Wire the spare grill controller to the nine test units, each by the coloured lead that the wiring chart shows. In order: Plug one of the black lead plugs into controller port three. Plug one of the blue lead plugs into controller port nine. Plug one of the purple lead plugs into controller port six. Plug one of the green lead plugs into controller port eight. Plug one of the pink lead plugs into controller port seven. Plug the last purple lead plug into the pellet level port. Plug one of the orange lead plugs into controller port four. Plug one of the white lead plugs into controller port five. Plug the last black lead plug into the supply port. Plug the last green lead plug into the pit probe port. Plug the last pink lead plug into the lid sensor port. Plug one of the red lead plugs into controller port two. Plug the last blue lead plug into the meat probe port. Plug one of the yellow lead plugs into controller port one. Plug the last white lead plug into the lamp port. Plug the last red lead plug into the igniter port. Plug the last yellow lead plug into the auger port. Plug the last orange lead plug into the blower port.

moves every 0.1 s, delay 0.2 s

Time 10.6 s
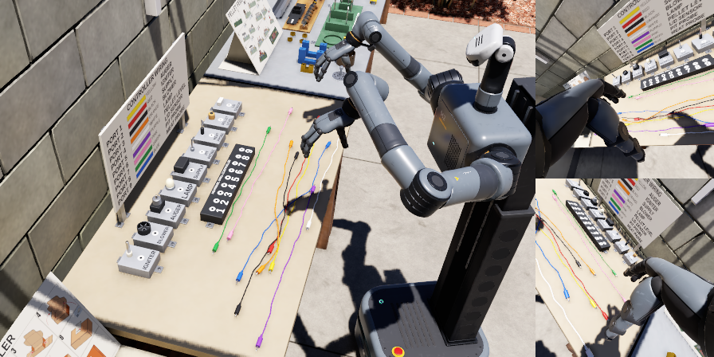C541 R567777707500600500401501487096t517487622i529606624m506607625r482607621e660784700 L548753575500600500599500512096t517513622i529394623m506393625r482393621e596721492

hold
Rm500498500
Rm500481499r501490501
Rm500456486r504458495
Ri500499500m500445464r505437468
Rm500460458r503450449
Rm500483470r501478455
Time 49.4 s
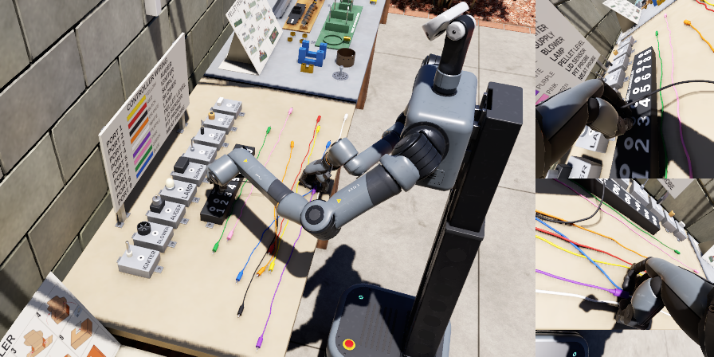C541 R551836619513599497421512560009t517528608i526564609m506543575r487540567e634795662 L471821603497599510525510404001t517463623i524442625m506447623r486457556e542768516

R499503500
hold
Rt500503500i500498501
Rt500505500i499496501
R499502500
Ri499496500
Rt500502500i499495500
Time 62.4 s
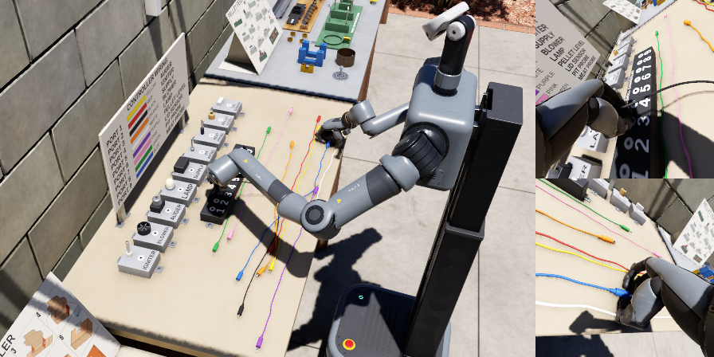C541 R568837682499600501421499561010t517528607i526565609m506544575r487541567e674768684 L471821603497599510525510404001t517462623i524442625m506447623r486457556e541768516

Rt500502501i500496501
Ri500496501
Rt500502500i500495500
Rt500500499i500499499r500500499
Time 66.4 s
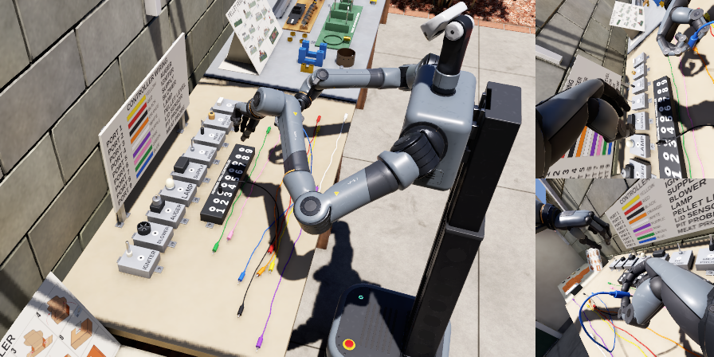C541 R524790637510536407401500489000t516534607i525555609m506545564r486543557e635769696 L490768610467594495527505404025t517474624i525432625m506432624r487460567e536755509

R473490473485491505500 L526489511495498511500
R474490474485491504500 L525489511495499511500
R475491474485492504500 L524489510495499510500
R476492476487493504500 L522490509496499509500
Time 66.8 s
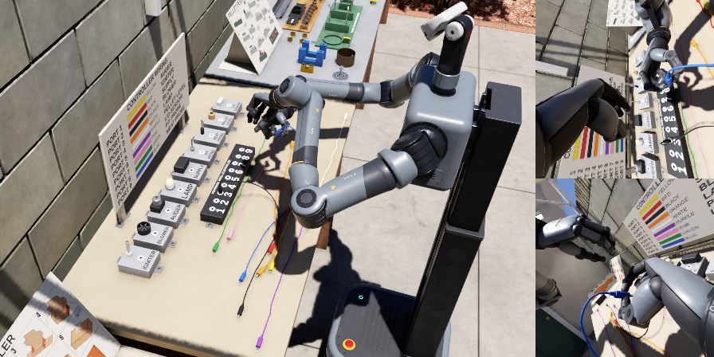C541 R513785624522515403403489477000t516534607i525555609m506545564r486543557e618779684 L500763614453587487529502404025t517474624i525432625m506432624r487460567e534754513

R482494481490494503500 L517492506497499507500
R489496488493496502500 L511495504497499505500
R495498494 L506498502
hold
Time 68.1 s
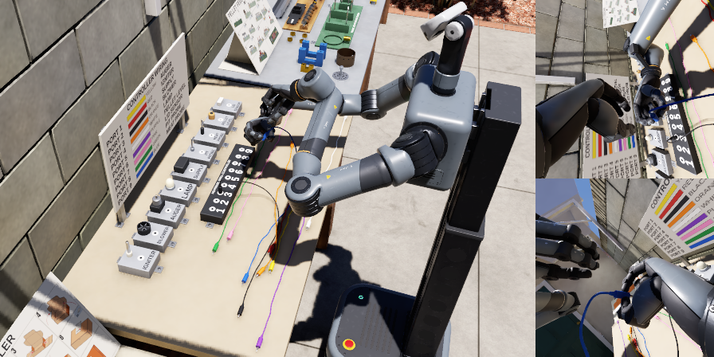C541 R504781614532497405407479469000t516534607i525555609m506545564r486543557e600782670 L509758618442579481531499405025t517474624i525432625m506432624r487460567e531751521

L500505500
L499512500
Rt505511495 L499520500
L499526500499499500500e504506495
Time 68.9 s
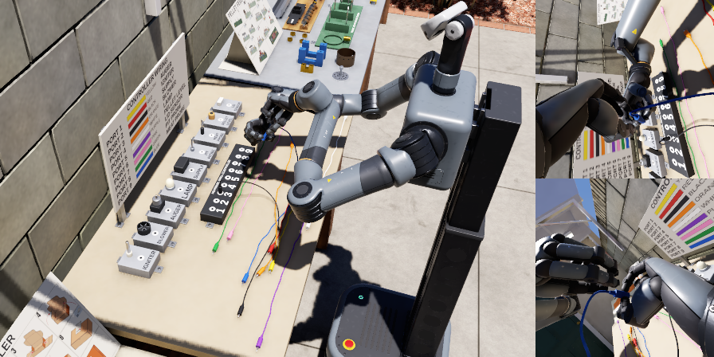C541 R504781614532497405407479469000t517533607i525555609m506545564r486543557e600781670 L508770618442579479532499405025t517474624i525432625m506432624r487460567e533754519

L502509500
L502506500
hold
hold
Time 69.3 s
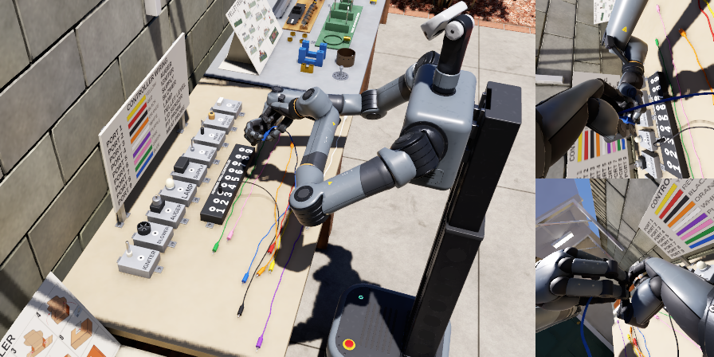C541 R504781614532497405407479469000t517533607i525555609m506545564r486543557e600781670 L509775618442579479532499405025t517474624i525432625m506432624r487460567e534757518

L500500500
hold
Lt500496500i500503500m500503500
Lt500494500i500505500m500505500
Lt500494500i500505500m500505500
Lt500495500i499505500m500505500
Lt500495500i500505500m500505500
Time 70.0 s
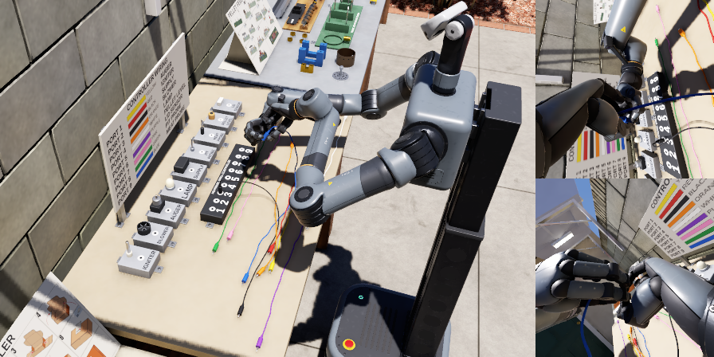C541 R504781614532497405407479469000t517533607i525555609m506545564r486543557e600781670 L509776618442579480532499405019t517470624i525435625m506435625r487460567e534757518

Lt500500499i499505500m500505500
Lt500501499i499506500m500505500
Li500501500m500505500
Lm500505500
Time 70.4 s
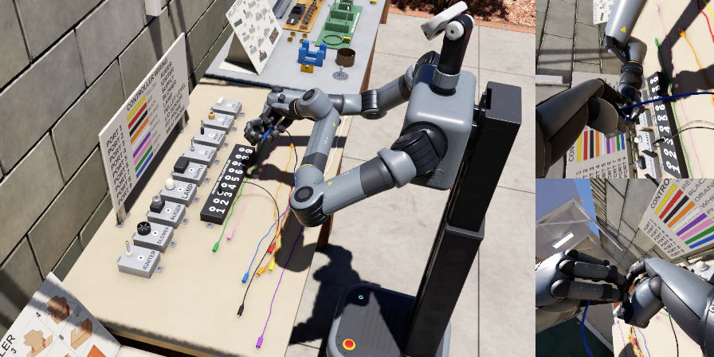C541 R504781614532497405407479469000t517533607i525555609m506545564r486543557e600781670 L509776618442579480532499405009t517467624i525440625m506441625r487460567e534757518

L500500500t500497499i500504498m500501499
Lt501490498i499509498m500503498r500500498
Lt501483495i499511497m500506496r500500497
Lt501482494i499510497m500508496r500500497
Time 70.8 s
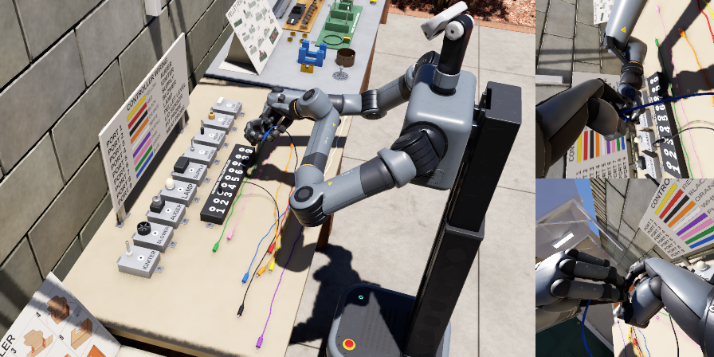C541 R504781614532497405407479469000t517533607i525555609m506545564r486543557e600781670 L509776618442579480532499405009t517469623i525442625m506445625r487460567e534757518

Lt501486495i499508497r500500497
Lt501485495i499509497m500509496r500500497
L500500500499500500500t501484494i499510496r500500497
Lr500500497
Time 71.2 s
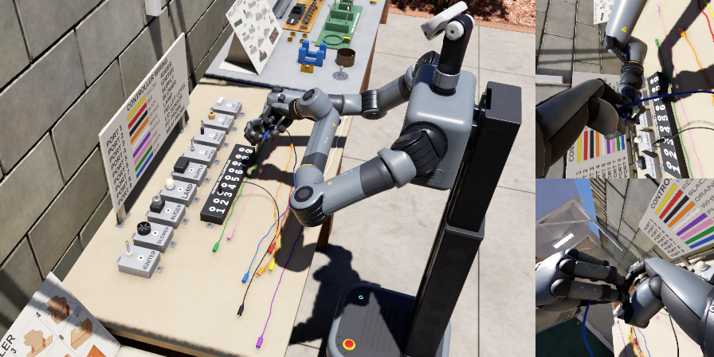C541 R504781614532497405407479469000t517533607i525555609m506545564r486543557e600781670 L509776618442579480532499405004t517465623i524445625m506445624r487460563e534757518

Lm500509495r500500497
Lt501484495
Rt503509496i500492496 Lr500499498
Rt501503499i500497499
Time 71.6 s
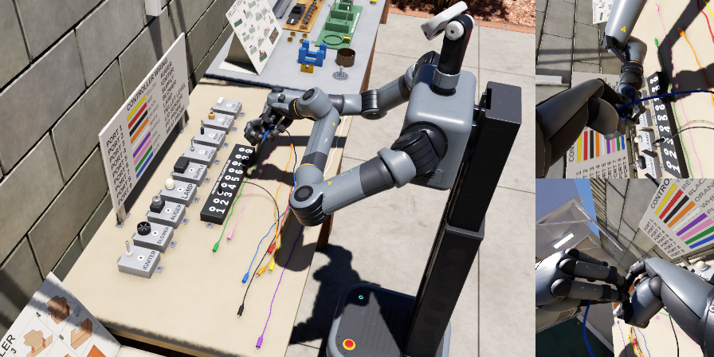C541 R504781614532497405407479469000t517533607i525555609m506545564r486543557e600781670 L509776618442579479532498405003t517465623i524445625m506445625r487460559e534757518

Rt500499500i500501500 Lr500499499
Rt500499500i500501500
Rt500498500i500502500 Li499509497r500499499
Rt501498500i500502500 Lt500490497i500506498m500507497
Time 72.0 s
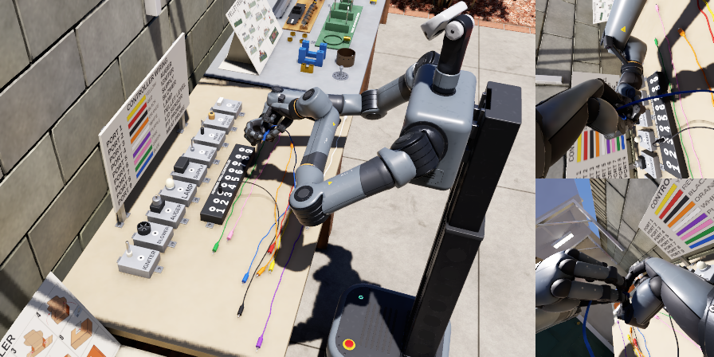C541 R504781614532497405407479469002t517532608i525556609m506545564r486543557e600781670 L509776618442579479532498405003t517465623i524445625m506445624r487459557e534757518

Rt501495500i501507500m500500502r500499501 Lr500499499
Rt501493500i501508499m500499505r500499505
Ri501505500m500500506 Lt501487496m500508496
Rt501496499m500500506r500499505 Lt500489496i500505498
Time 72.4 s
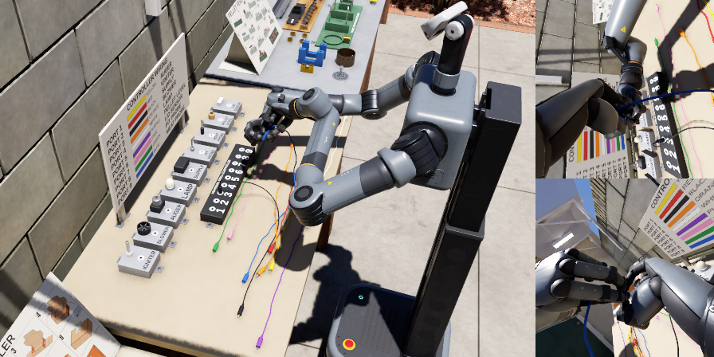C541 R504781614532497405407479469006t517530608i525560609m506545564r486543557e600781670 L509776618442579479532498405003t517465623i524446625m506445625r486458556e534757518

Rm500500506r500499505
Rr500499504
R500500500t501500500r500499503 L501499500
R497503501t500501500m500500501 L502498500
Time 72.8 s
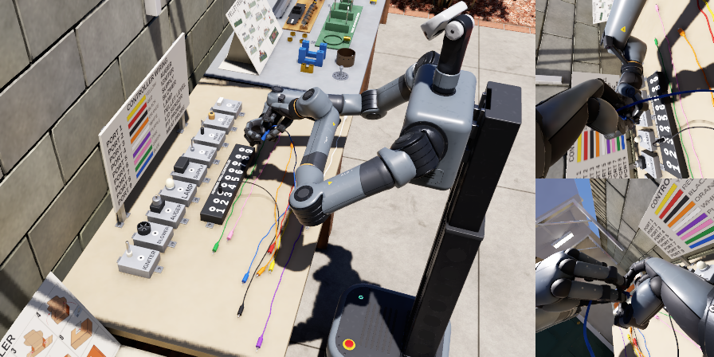C541 R504781614532497405407479469015t517523607i526565609m506544572r487541563e600781670 L509776618442579479532498405003t517465623i524446624m506445625r486457556e534757518

R495506503 L503496501
R492506511t500502500 L503495501
R490505519t500503501 L503496501
R490503522t500503501 L502498501
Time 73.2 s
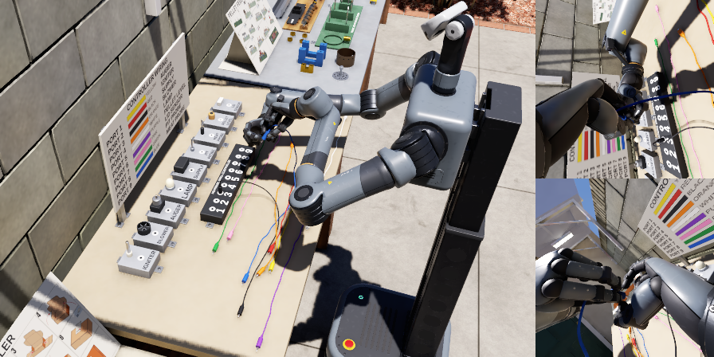C541 R503783614532497405407479469014t518524607i526565609m506544574r487540566e599781669 L509775618442579479532498405003t517465623i524446624m506445625r486457556e534757519

R493503519
R496501512 L501499500
hold
hold
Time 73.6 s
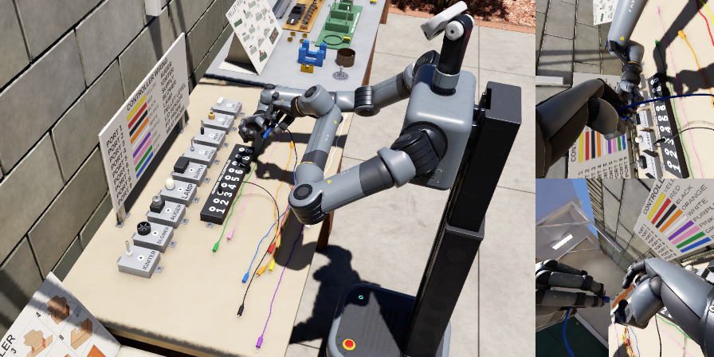C541 R499784623532497405407479469011t518527608i526565609m506544574r487540566e593777669 L510774619442579479532498405003t517465623i524446624m506445625r486457556e534757519

hold
R503501500502501500500
R507502500505503499500e515504512
R513503500509506497500
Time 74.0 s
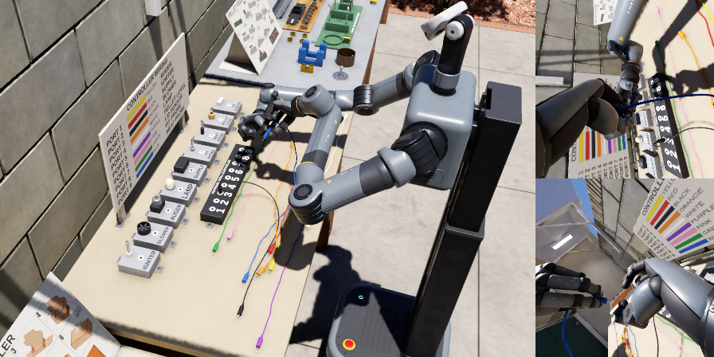C541 R499784624532498405407479469011t518527608i526565609m506544574r487540566e593777670 L510774619442579479532498405003t517465623i524446624m506445625r486457556e534757519

R518503500513507496500
R521503499514508496500
R521504498515509496500
R521504498515509495500
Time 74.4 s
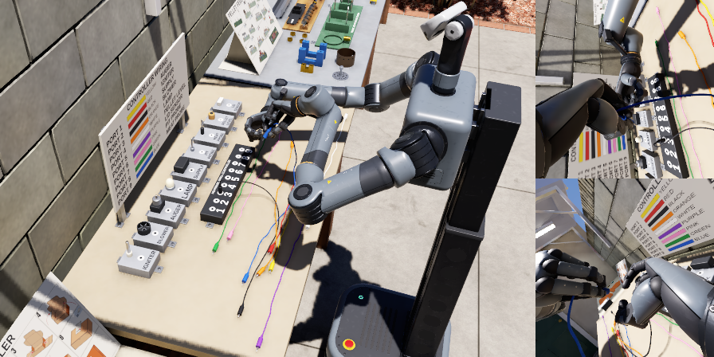C541 R504786624524512404404488475011t518527608i526565609m506544574r487540566e603779677 L510774619442579479532498405003t517465623i524446624m506445625r486457556e534757519

R521503498515509495500 L499500501500500499500
R521504498516509495500 L496501506501500497500
R521504497516509496500e524471528 L493503513503501495500
R521504497515509496500 L486505523505502491500i500504499
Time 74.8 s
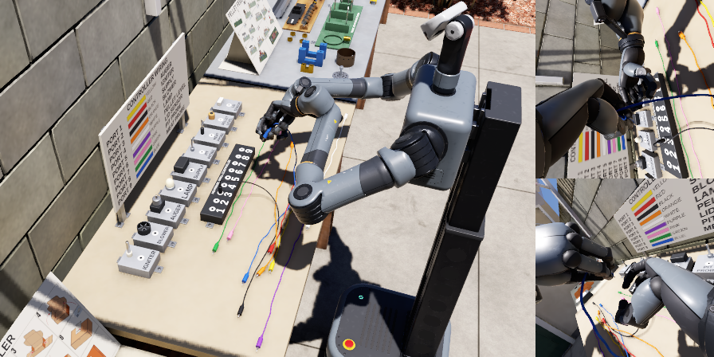C541 R513789624511533406401498488011t518527608i526565609m506544574r487540566e619775689 L510774619443579479532498405003t517465623i524446624m506445625r486457556e534757520

R521504497515508495500 L481507533507502487500
R521505497515508495500 L477508539508503484500t500488496
R520504498515509495500 L476510541508503483500t501486496i500505498m500509495
R520504498515509495500 L476513540508503483500t501485495i500506498m500510495
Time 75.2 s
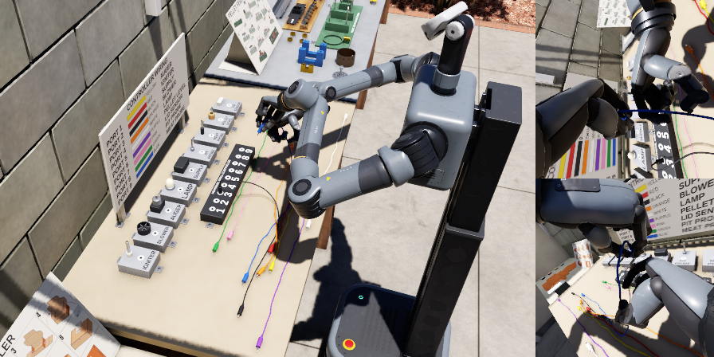C541 R522792624502553416400506501011t518527608i526565609m506544574r487540566e628762700 L504777631456589487529501404003t517465623i524446625m506445625r486457556e533757526

R520504497515509496500 L476516540509503484500t501484494i500506497
R520505497516509496500 L476521539509503484500m500510495
R520507497516509496500 L477526537508503485500t502482494i499509496m500509496
R519510496515509495500 L481530530507502489500
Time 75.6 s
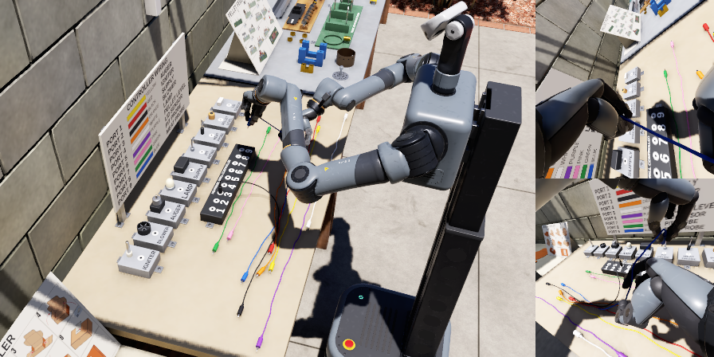C541 R531794623496571430402510516011t518527608i526565609m506544574r487540566e635762700 L494784649479598499526505403003t517466623i524447624m506446624r486457556e533757539

R518513496515509495500i500498499 L487535521505501492500
R518517496516509496500 L493539511503500496500
R518520495517508495500i500497499 L497540504
R518521494516508495500 L500538500
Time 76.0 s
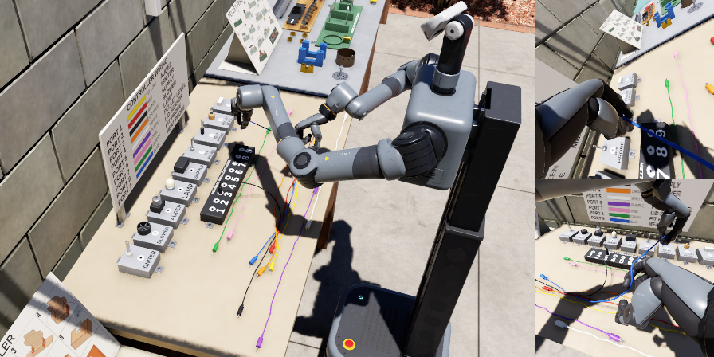C541 R539799623492586449406511532011t518527608i526566609m506544574r487540566e637767697 L488798661496600508524509403003t518467624i524448624m506446624r486457556e536756553

R518521494516508495500 L499531499500500500500
R518522495516508495500i500497500 L499522500
R517523495516508495500i500496500 L499513500
R514525495516507496500 L500505500
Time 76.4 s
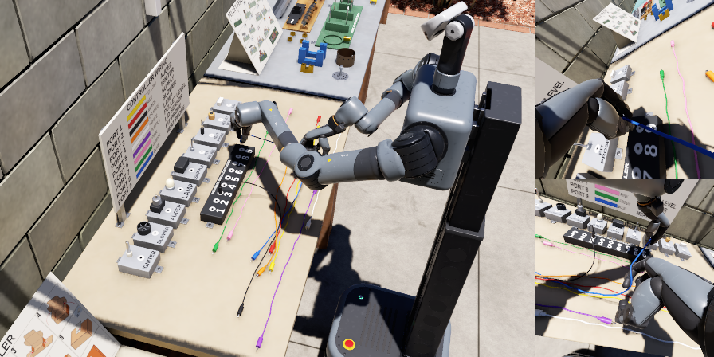C541 R547808622493596471412508547011t518528608i526566609m506544574r487540566e634774692 L488813661496600509524509403003t518467624i524448623m506447624r486457556e539761556

R511528495514506496500
R507532496512505496500i500495498e488513484
R503533497510504497500e489511486
R501527498507503498500e492508489 L499499500
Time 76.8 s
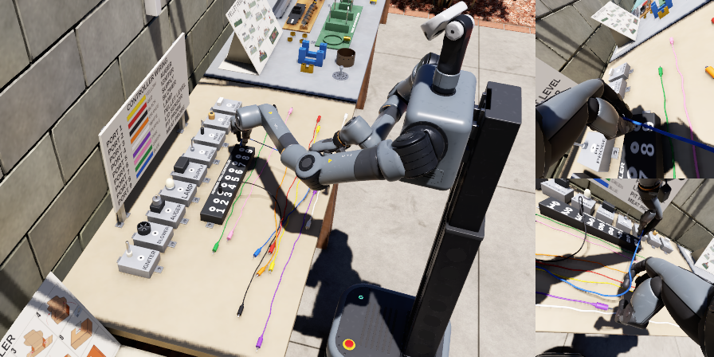C541 R552819622496600492418501557011t518528608i526566610m506544574r487540566e629781684 L488815661496600509524510403003t518468624i524449623m506446624r486457556e540761557

R501519498505502498500
R501510498
Ri500500501 Lt501484495i499506498m500507497
R500501500i500502501 Lt500487496i500505499m500506497
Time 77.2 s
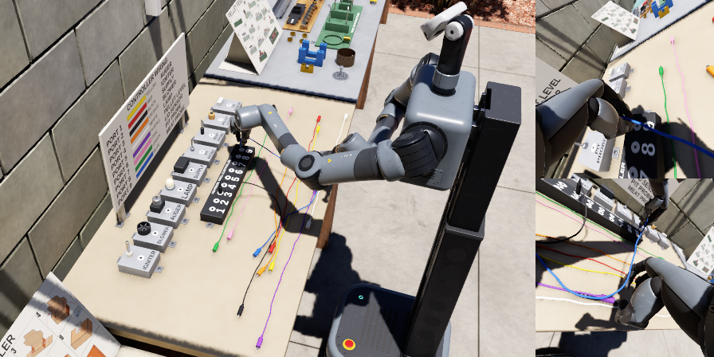C541 R553828621498600502421497561009t518528608i525562608m506544574r487540566e626785679 L487815661496600509524510403003t518466624i524448624m506446624r486457556e540762557

Ri500503501 Lm500507497
Lt500487496i499507498
Lt501486496
hold
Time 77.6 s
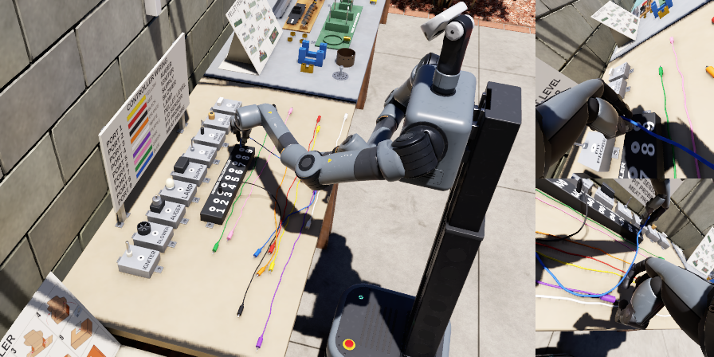C541 R553829621498600502421497561010t518528608i526564609m506544574r487540566e625785679 L487815661496600509524509403003t517466624i524447625m506445625r486457556e540761557

hold
R499504498499501496500 L500501500
R498508496497502493500 L500503501
R498511494496503491500 L500504501
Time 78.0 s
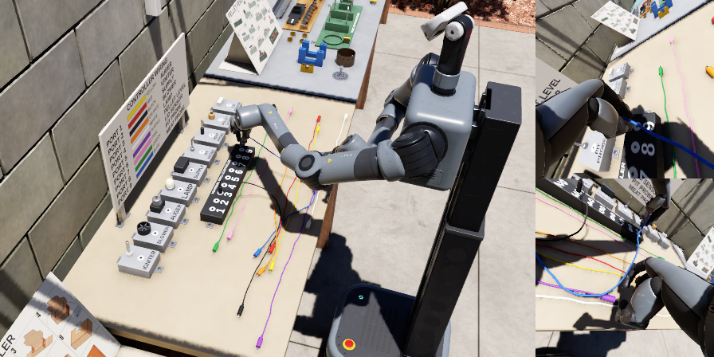C541 R553829621499600502421498561010t518528608i526565609m506544574r487540566e625785679 L487815661496600509524509403003t517466624i524448625m506445625r486457556e540761557

R498513493496504490500 L500503500
R499512496498503493500 L500503500
R500510498 L500503500
R500508500 L500503500
